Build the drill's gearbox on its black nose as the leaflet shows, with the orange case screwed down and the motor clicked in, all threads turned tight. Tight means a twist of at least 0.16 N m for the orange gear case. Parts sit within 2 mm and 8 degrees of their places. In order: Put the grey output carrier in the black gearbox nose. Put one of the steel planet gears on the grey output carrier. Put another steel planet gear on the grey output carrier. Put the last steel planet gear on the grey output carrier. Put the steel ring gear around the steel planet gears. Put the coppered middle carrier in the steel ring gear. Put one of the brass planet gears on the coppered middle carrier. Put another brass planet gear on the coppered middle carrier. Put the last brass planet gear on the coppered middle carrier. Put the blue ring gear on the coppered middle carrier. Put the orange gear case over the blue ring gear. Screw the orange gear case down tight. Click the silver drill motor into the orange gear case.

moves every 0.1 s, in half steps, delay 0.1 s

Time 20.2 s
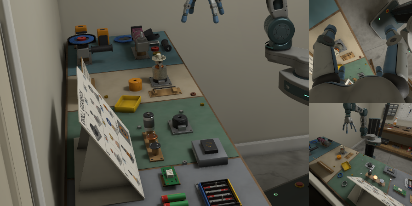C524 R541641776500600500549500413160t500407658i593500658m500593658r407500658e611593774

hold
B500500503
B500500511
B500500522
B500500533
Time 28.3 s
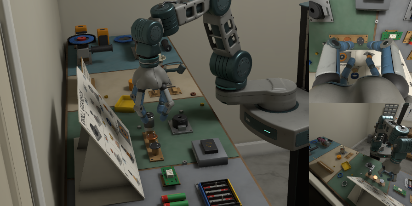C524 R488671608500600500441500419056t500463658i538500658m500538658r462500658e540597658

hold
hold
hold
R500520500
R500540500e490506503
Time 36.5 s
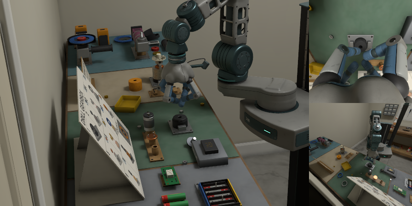C524 R510686655500600500441500419009t500487656i521500625m500516630r479500624e563593695

R504500484497508497500t500497500m500498501
R506498470494514494500t500497499m500498501
R510498455491520488500t500497499m500498501
R515498448488524487500t500497499m500498501
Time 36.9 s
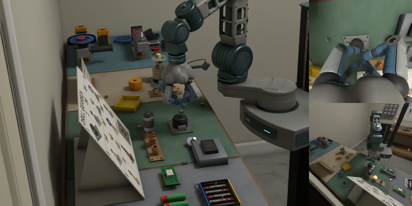C524 R510686652502600498437500422011t500484656i521500625m500514631r479500624e562593693

R516498440486528486500t500495501
R516498438484530486500t500494501m500498501
R516500438483530488500t500494502
R517504442481530487500t500494501m500498500
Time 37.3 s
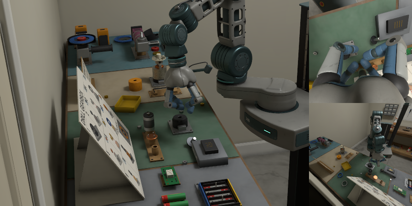C524 R514686638511598485421500439015t500478656i521500625m500512632r479500624e558593689

R517508449479528486500t500494501m500498500
R511512459477526487500
R508518473474524489500m500498500
R507522486474520489500m500498500
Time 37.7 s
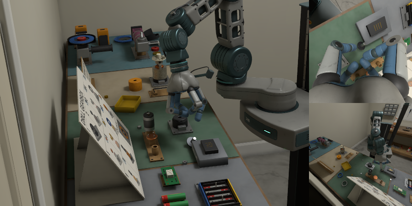C524 R518687627516594469410500456019t500472657i521500625m500510632r479500624e555593686

R504522495477516492500
R501520498481512493500m500498501
R500516500485508495500
R499512502491504497500
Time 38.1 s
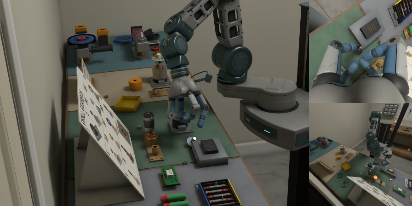C524 R519692625517587453406500466017t500471657i521500625m500508633r479500624e552593688

Rm500500502
R502502501498500499500m500501502
hold
R500502500m500501502
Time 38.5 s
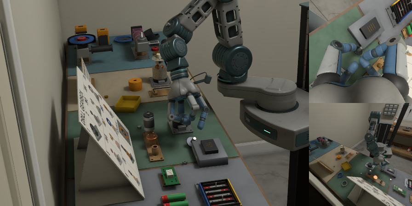C524 R518693625518585450406500467017t500471657i521500625m500508634r479500624e551594688

Rm500501502
Rm500501502
Rm500501502
Rm500501502
Rm500501502
Rm500501502
Rm500501502
Rm500501502
Rm500501502
Rm500502502
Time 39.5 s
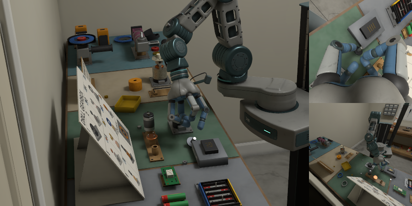C524 R518693625518585450406500467021t500471657i521500625m500512641r479500624e550594688

hold
Rm500502502
hold
hold
Rm500501502
hold
Rm500501502
Rm500501502
Rm500502502
hold
Rm500502502
hold
hold
Rm500502502
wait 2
Rm500502501
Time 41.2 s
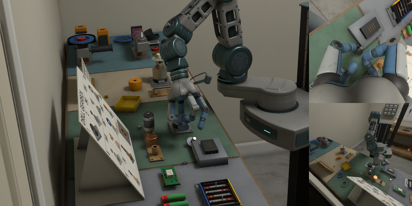C524 R518693625518585450406500467028t500471657i521500625m500518649r479500624e550594688

Rm500502501
hold
Rm500501501
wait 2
R502510494m500501501
R505522487
R506528483
